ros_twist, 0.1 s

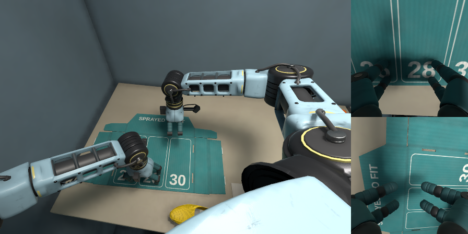R 437 -256 64, -10 4 -99, -83 55 11, 36, tips 19 -26 111, 19 26 110, -19 26 110, -19 -26 111. L 353 -64 16, 0 0 -100, -63 -78 0, 81, tips 19 49 131, 19 -48 131, -19 -47 131, -19 47 131. Base. Head -34 52. Camera 113 -42 643, 51 -34 -79, -55 -83 0

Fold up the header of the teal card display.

right_twist: {linear: {x: 0.181, y: -0.129, z: -0.075}, angular: {x: 0.16, y: 0.29, z: 0.23}}
right_gripper: {position: 0.036}
right_thumb: {thumb_x: 0.000, thumb_y: 0.000, thumb_z: 0.000}
right_index: {index_x: 0.000, index_y: 0.000, index_z: 0.000}
right_middle: {middle_x: 0.000, middle_y: 0.000, middle_z: 0.000}
right_ring: {ring_x: 0.000, ring_y: 0.000, ring_z: 0.000}
left_twist: {linear: {x: 0.000, y: 0.000, z: 0.000}, angular: {x: 0.00, y: 0.00, z: 0.00}}
left_gripper: {position: 0.065}
left_thumb: {thumb_x: 0.000, thumb_y: 0.000, thumb_z: 0.000}
left_index: {index_x: 0.000, index_y: 0.000, index_z: 0.000}
left_middle: {middle_x: 0.000, middle_y: 0.000, middle_z: 0.000}
left_ring: {ring_x: 0.000, ring_y: 0.000, ring_z: 0.000}
cmd_vel: {linear: {x: 0.000, y: 0.000}, angular: {z: 0.00}}
head: {pan: 0.00, tilt: 0.00}
